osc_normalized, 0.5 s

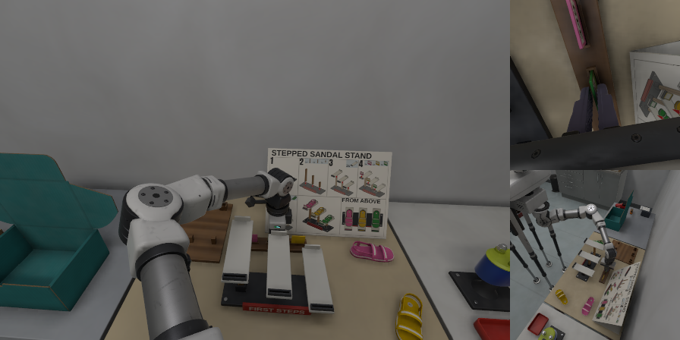R 799 -57 46, -1 0 -100, 100 -3 -1, 9. Base. Camera 259 1 672, 83 1 -56, 2 -100 0

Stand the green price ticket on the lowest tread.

[0.000, 0.000, 0.040, 0.000, 0.000, -0.014, 1.00, 0.000, 0.000, 0.000]
